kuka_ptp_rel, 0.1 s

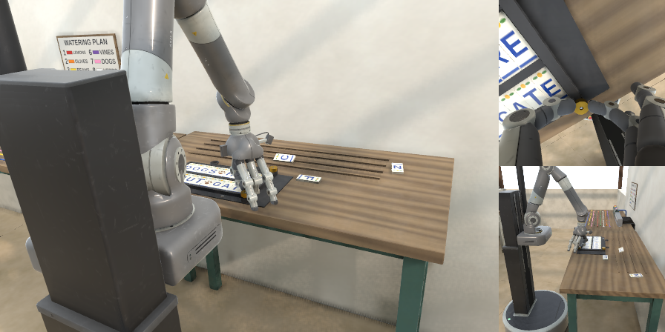R joints -22 16 -20 133 -11 41 116, 421 -6 892, -6 -10 -99, -56 -82 11, 19, tips 0 -22 158, 30 94 176, 0 20 160, -30 94 177. Torso joints 732. Base. Camera -440 -505 1382, 80 46 -38, 47 -88 -6

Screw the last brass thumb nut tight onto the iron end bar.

PTP_REL {A1 -0.01, A2 -0.09, A3 -0.04, A4 -0.02, A5 -0.09, A6 0.12, A7 -0.03}
GRIP(4.0)
SET_thumb({thumb_x 0.0, thumb_y -8.0, thumb_z 5.0})
SET_middle({middle_x 0.0, middle_y 15.0, middle_z 8.0})
